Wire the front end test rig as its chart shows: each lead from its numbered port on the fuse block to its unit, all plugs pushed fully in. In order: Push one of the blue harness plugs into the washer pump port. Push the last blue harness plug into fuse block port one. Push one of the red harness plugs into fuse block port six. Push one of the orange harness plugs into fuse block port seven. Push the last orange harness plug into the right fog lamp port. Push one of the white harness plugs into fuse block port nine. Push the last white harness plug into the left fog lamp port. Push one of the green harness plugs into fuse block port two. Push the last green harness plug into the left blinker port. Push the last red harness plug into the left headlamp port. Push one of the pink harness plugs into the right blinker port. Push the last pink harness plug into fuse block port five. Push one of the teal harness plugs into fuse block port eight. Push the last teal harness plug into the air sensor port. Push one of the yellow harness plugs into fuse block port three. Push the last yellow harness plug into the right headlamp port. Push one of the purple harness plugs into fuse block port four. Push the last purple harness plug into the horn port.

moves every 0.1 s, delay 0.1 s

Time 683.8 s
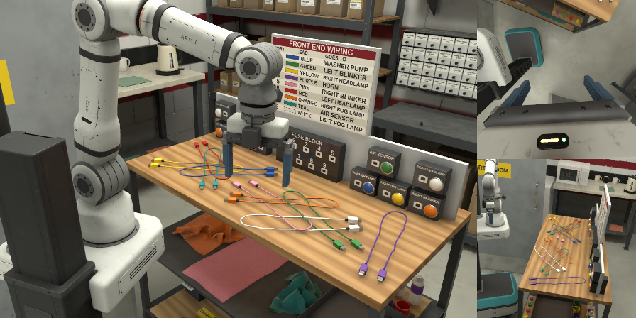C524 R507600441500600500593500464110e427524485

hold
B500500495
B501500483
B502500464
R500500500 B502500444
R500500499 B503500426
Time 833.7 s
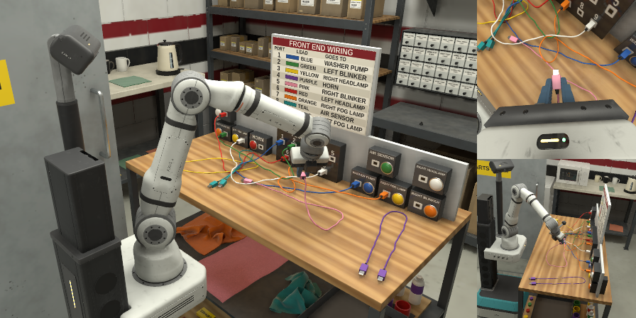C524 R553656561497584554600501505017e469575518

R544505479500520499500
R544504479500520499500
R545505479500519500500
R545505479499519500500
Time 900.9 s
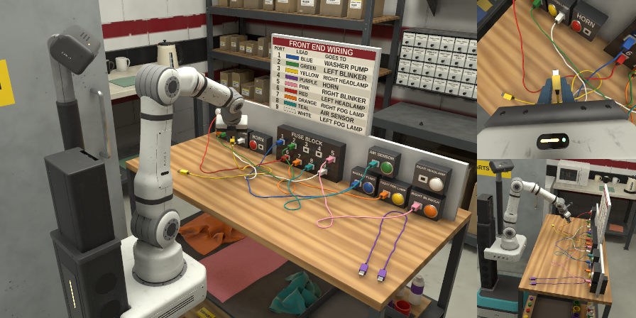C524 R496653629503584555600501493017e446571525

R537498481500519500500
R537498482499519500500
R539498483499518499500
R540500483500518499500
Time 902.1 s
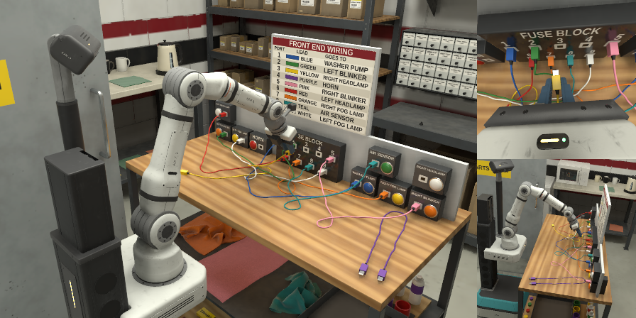C524 R549660618538584540572500431017e462576535

R522508514
R515506511
R507503506
R502501502500500500500
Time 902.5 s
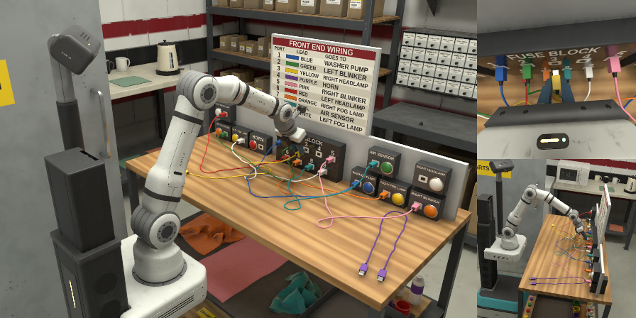C524 R558663623539583539571500429017e470580542

hold
hold
R500499501
R501498502
R502498503
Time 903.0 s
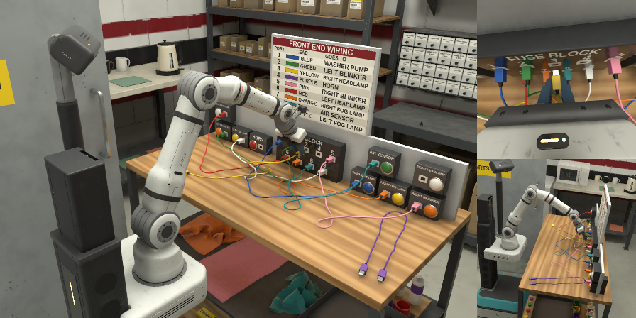C524 R558663624539583539571500429017e471580543

R503498504
R504499504
R504500504
R504500504
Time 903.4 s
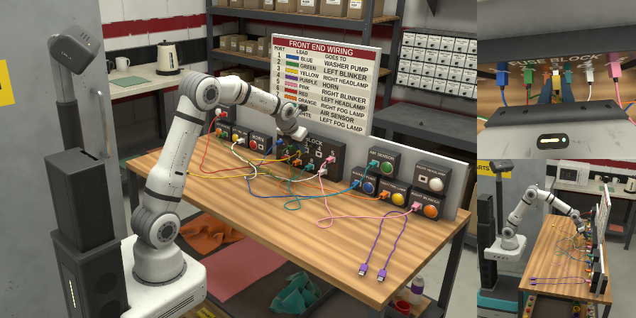C524 R559662625539583539571500429017e472581544

R504499504
R504500505
R505500506
R505500506
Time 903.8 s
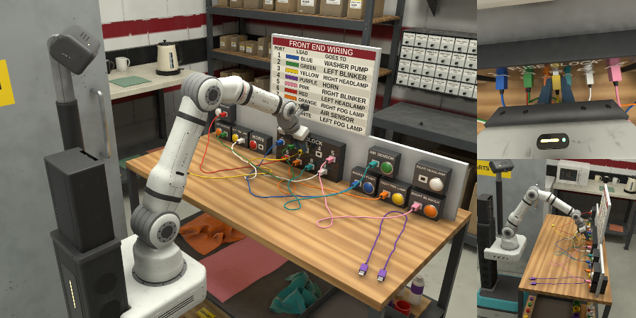C524 R561662626539583539570500429017e473582545

R505500506
R507500508
R508500509
R508500509
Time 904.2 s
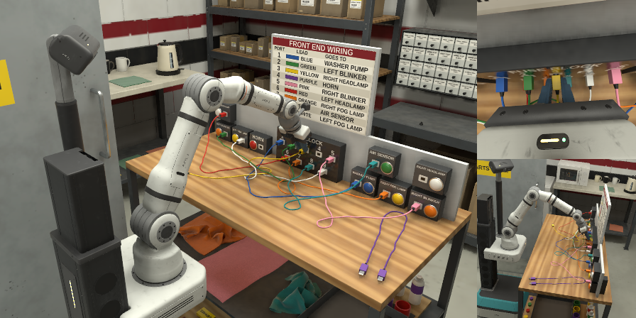C524 R562662628539584538571500429017e475583547

R501501501501500499500
hold
hold
R501500501
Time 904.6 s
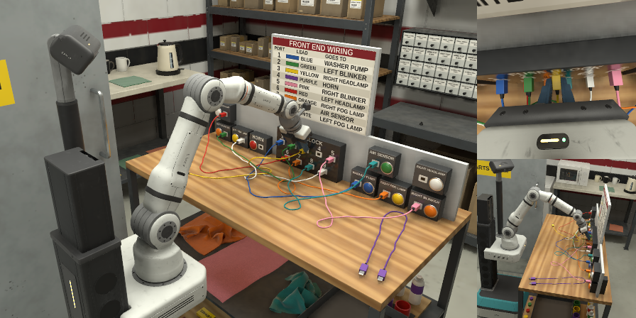C524 R562662628539584539570500429017e475583546

hold
hold
R500500501501499499500
hold
R499500500
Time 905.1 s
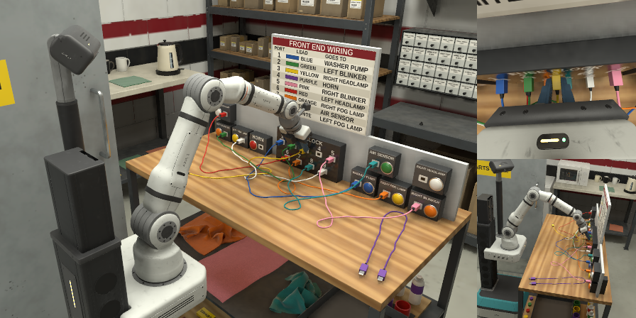C524 R562662628539583539571500429017e475583546

hold
R499500500500500500500
hold
hold
R500500500500500500512
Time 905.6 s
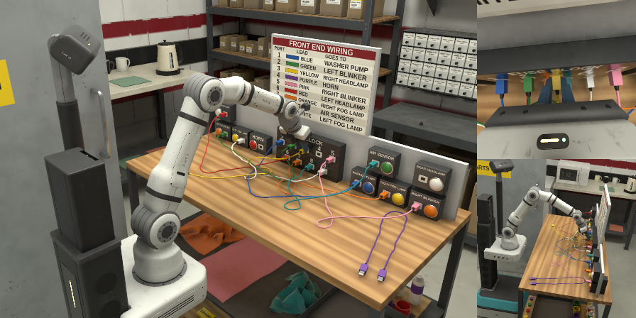C524 R562662628540583539570500429017e474583546

hold
hold
hold
R499498499
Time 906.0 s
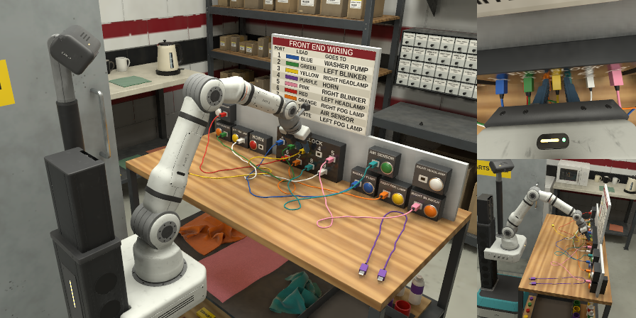C524 R562662628540583539570500429029e474583546

R495490496500499500500
R489480492500498500500
R478471488500495500500
R469468487500491500500
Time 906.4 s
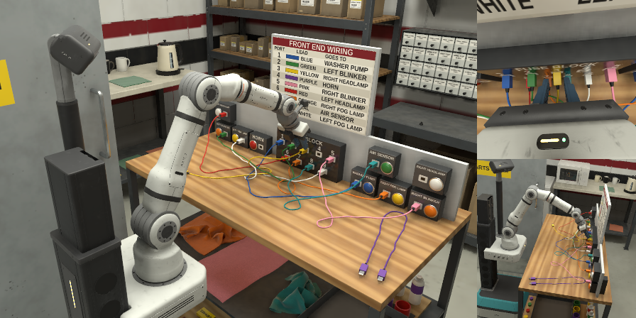C524 R559657626539583540572500431029e472581544

R463477491501486500500
R462490496501483500500
R463500500500481500500
R464504502500480500500
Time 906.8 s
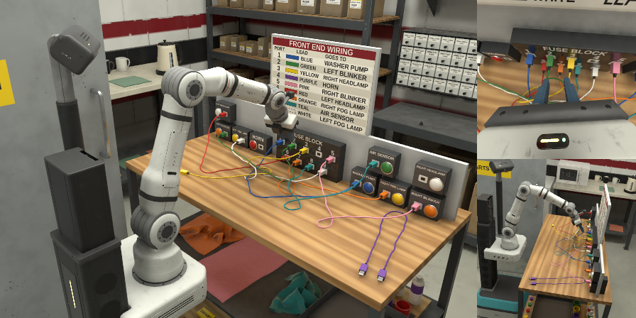C524 R544649622530582548585500447029e462575535

R464505502500481500500
R464505501501481500500
R464505501501481500500
R464505501501480500500
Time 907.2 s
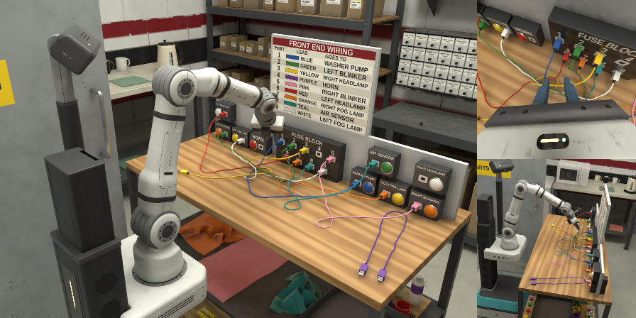C524 R528651623516582555596500473029e456573530

R464505501500480500500
R464505500500481500500
R464505500501481501500
R464506500501481501500
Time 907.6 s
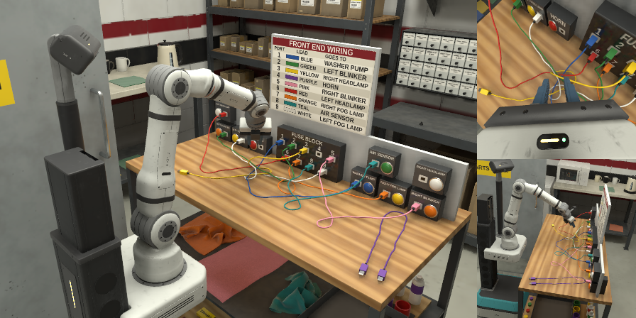C524 R513653623500582558600499501029e453572528

R464505500500481500500
R463505500500481500500
R464505500501480501500
R464505499501480501500
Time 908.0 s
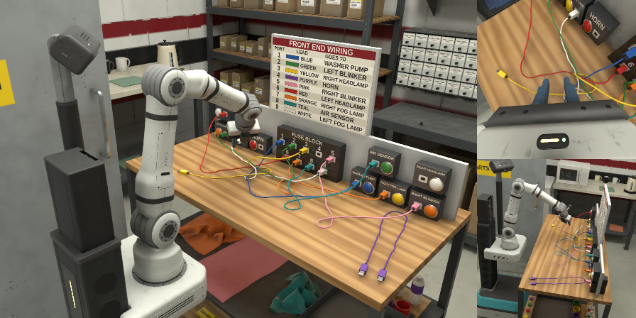C524 R497656622484581556596500529029e451572526

R465505499500481500500
R464505499500481500500
R464506499500481501500
R464505498501481501519
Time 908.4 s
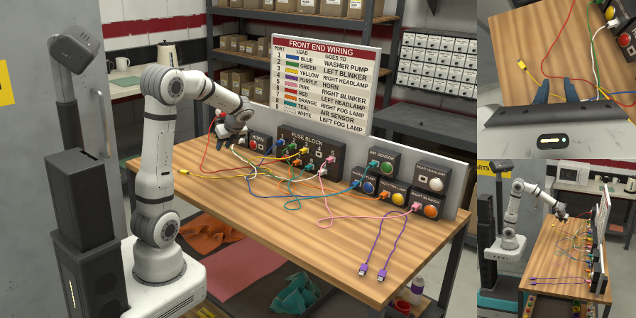C524 R482658622468581549584500555029e449572527

R465505498501481501500
R465506498500481501500
R463510499500481501500
R463515500500481501500
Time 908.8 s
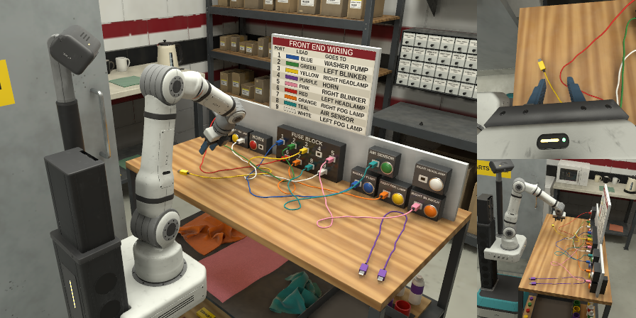C524 R467661621455580539565500576047e449572528

R468524501501485500500
R475530503500490500500
R483526502500495500500
R491519502
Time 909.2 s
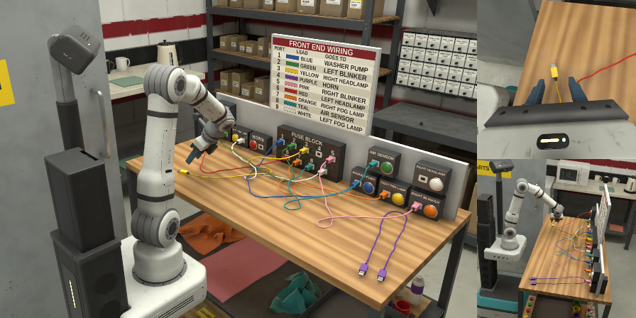C524 R454671621448580529549500587048e450573534

R497510501
R499503500500499500500
R500500500
hold
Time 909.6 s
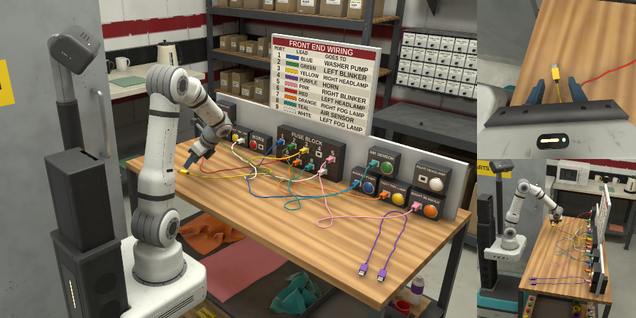C524 R453675622447580529548500588048e450574537

R500501500500500500478
R496504502500498500500
R492509503500495500500
R489514505500494500500
R487517505500495500500
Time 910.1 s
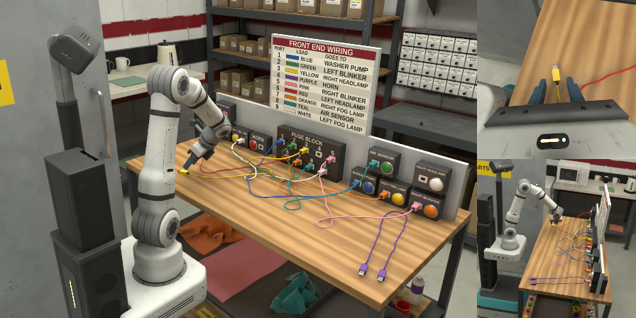C524 R451677622447580527545500589036e451575540

R488515505500497500500
R492511504
R497506501
R499502500
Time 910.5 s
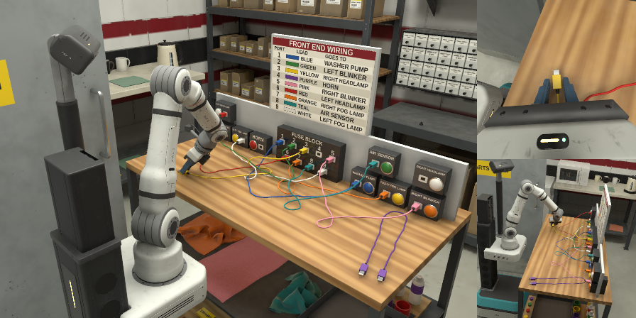C524 R447683624445580524541500591026e452576545

hold
R500499500500500500474
hold
hold
hold
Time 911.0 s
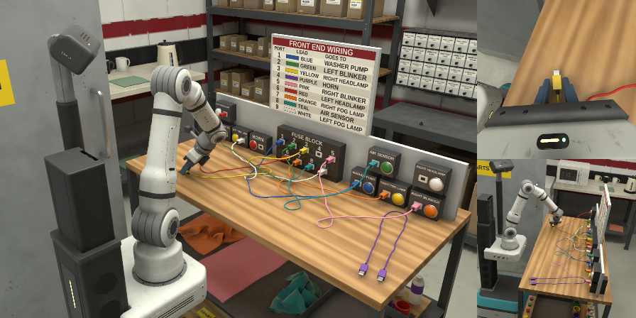C524 R447683624445580524541500591025e452576545

hold
hold
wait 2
R501489499500501500500
R503477497500502500500
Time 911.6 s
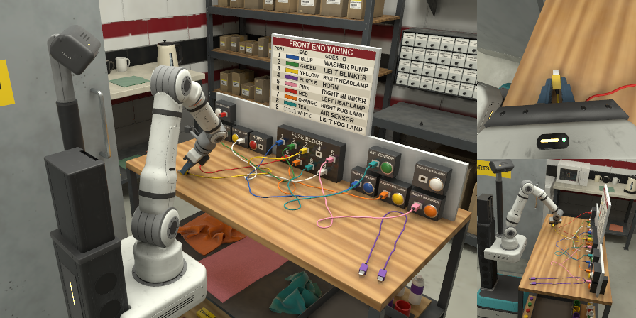C524 R447683624445580524541500591017e452576545

R506464492500504500500
R509459486500506501500
R517464475500507500500
R523473465500507500500
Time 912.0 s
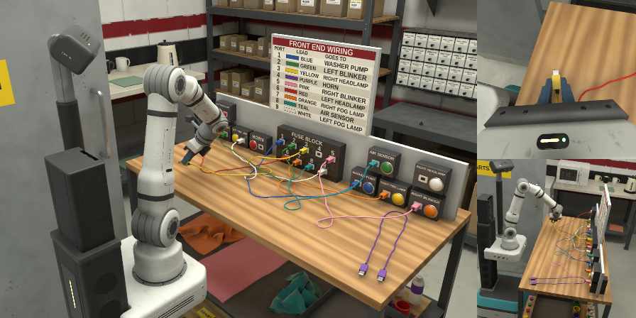C524 R449670621447580528546500589017e448573534

R527480459500506500500
R529483457500506500500
R531485457499507500500
R532487457499507500500
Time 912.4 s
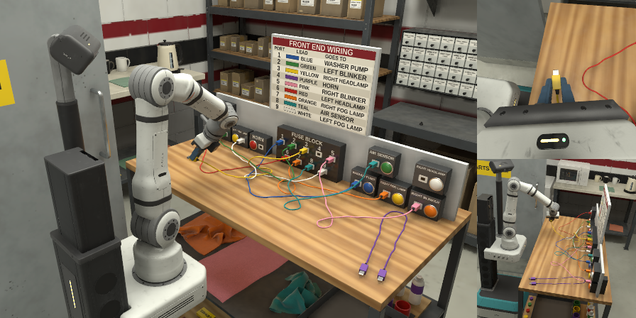C524 R460660605450580534555499584017e443571519

R534490458499508500500
R537494459499509500500
R539497461499511500500
R541500462500512500500
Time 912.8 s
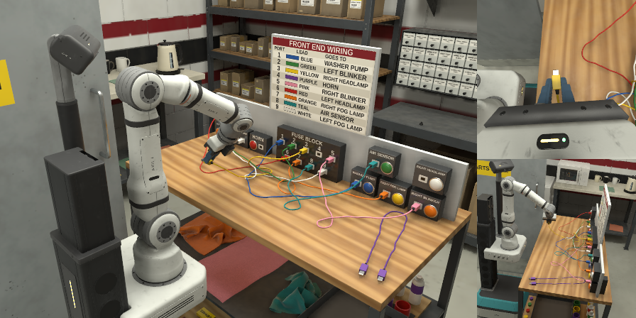C524 R474656588454579539565500576017e437570512

R542501463500512499500
R542502463499512499500
R542502463499512500500
R543502463499512500500
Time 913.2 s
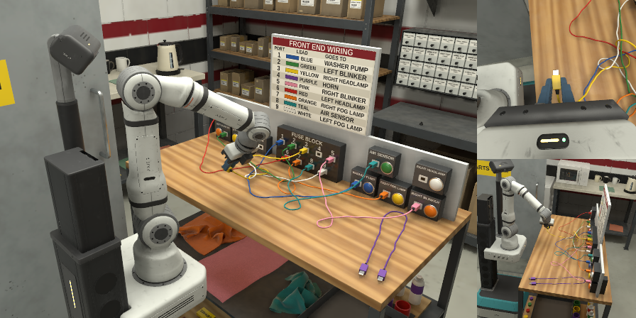C524 R492656572462579547577500564017e437570513

R543503463499512500500
R542503464499512499500
R540502466500513499500
R539502468500513500500
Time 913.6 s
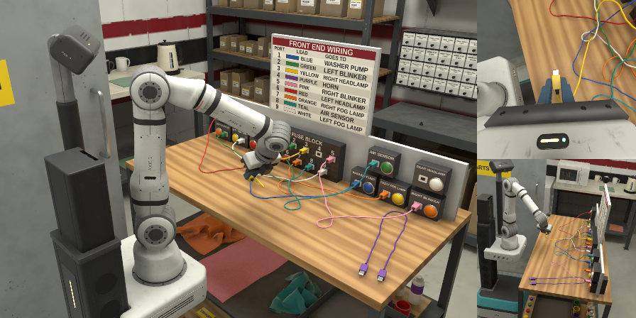C524 R509656557470580553587500549017e444571514

R537502470499512500500
R536503472499512500500
R534503474500512499500
R533502475500512499500
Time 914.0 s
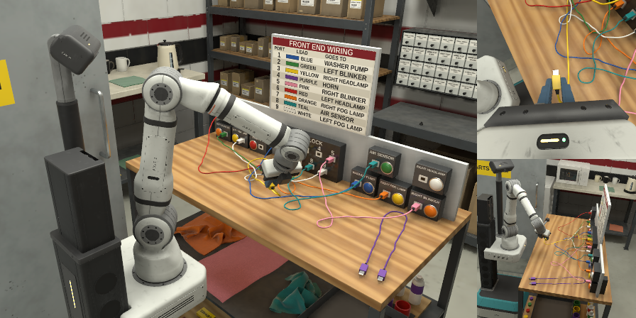C524 R525657545480580557595500533017e453571513

R532501477500512500500
R531502478499512500500
R531502478499511500500
R530501479500510500500
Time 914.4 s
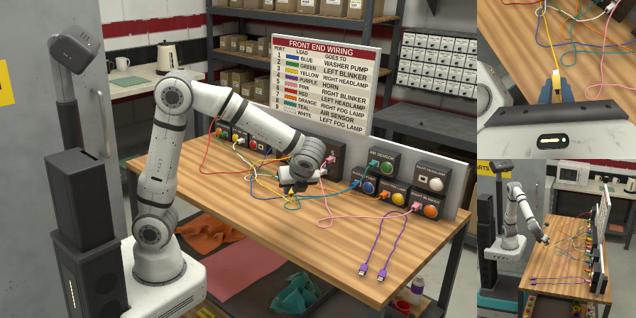C524 R539658535490580560599500516017e461573511

R530500481500510500500
R529500483500510499500
R528500484500510499500
R528501484500509500500
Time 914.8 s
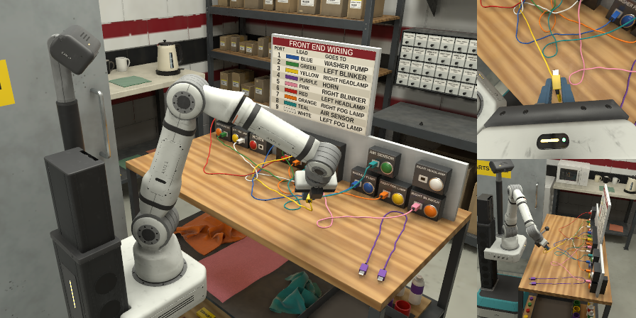C524 R552658527499580560600500501017e469575508

R528500485499509500500
R527500486499509500500
R523500488500507499500
R518500490500505499500
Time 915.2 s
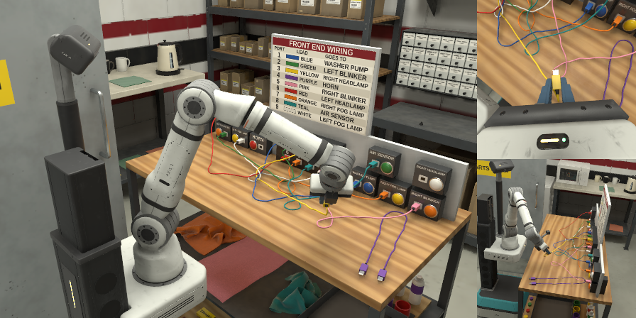C524 R563658521507580560599501488017e476578505

R509500494500503500500
R503499498
hold
hold
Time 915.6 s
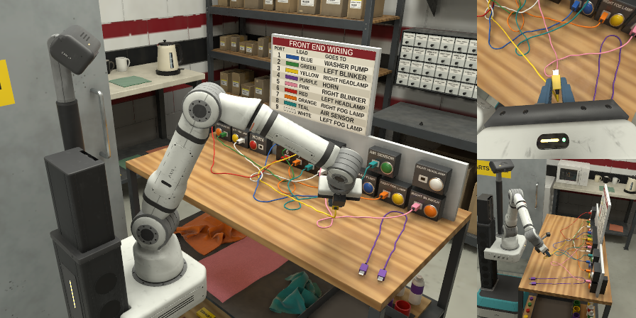C524 R568658518510580560599500483017e478579504

hold
hold
R509498500500504500500
R520496501500508500500
R527496501500510500500
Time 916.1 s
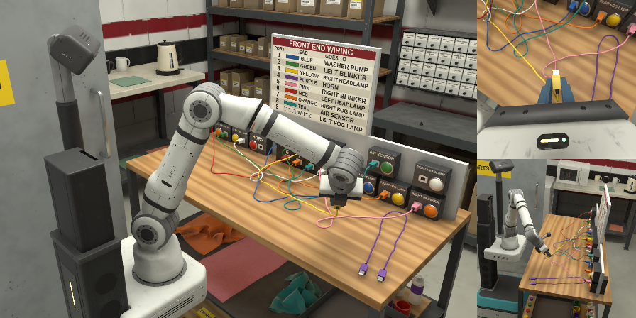C524 R571657519512580559598500479017e479579504

R530495500500511499500
R530494500500512499500
R530495501499512500500
R532495502499512500500
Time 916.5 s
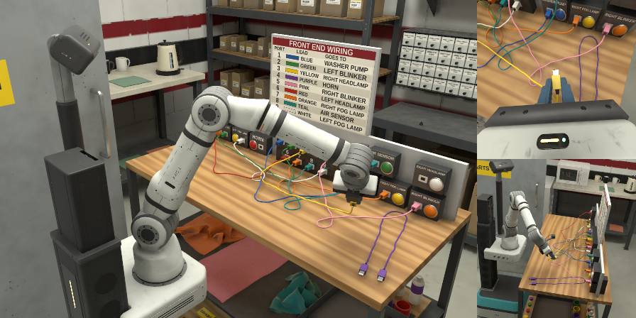C524 R583656519522580556593500464017e484581504

R532495503500512500500
R533495504500511499500
R533495506500510499500
R532495509500509499500
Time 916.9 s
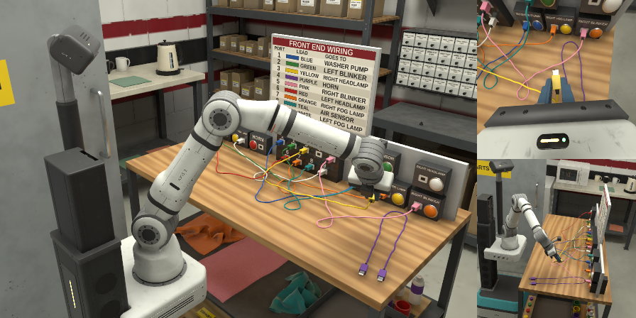C524 R597653521531580552586500449017e490585505

R531496510500508500500
R530496511500507500500
R530497512501507499500
R528497513500506499500
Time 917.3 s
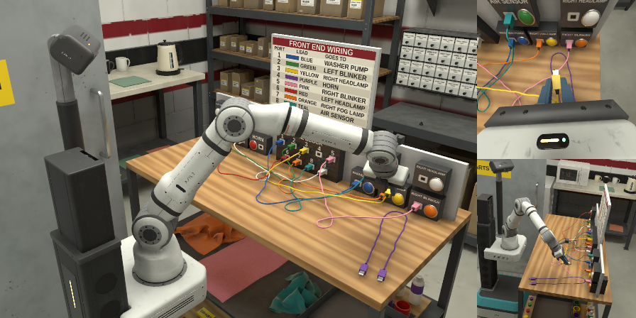C524 R610652525536580548579500439017e498590507

R528497513500506499500
R528498514500505499500
R527499514500505500500
R526500515500504500500
